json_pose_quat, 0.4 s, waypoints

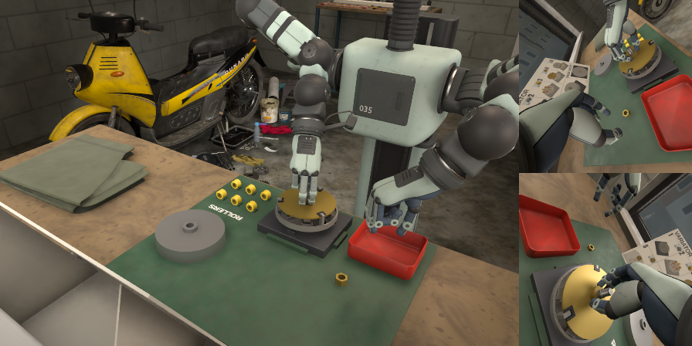R 508 4 84, 1 -2 -100, 90 43 0, 20, tips 13 23 104, 20 55 105, 4 55 105, -9 36 47. L 578 183 127, 0 0 -100, -43 90 0, 17, tips 13 -19 104, 13 -60 106, 6 -36 62, -9 -34 55. Base. Camera 1122 312 519, -72 -49 -49, -57 82 1
{"right": {"position": [0.508, 0.004, 0.084], "rotation": [0.010, 0.535, 0.845, -0.004], "gripper": 0.020, "thumb": [0.013, 0.023, 0.104], "index": [0.020, 0.055, 0.105], "middle": [0.004, 0.055, 0.105], "ring": [-0.009, 0.036, 0.047]}, "left": {"position": [0.578, 0.183, 0.127], "rotation": [0.000, 0.219, -0.976, 0.000], "gripper": 0.017, "thumb": [0.013, -0.019, 0.104], "index": [0.013, -0.060, 0.106], "middle": [0.006, -0.036, 0.062], "ring": [-0.009, -0.034, 0.055]}, "base": [0.000, 0.000, 0.000]}

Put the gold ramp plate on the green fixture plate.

{"right": {"position": [0.507, 0.005, 0.119], "rotation": [0.011, 0.535, 0.845, -0.002], "gripper": 0.005, "thumb": [0.015, 0.050, 0.093], "index": [0.017, 0.041, 0.100], "middle": [0.004, 0.041, 0.098]}, "left": {"position": [0.578, 0.183, 0.128]}}
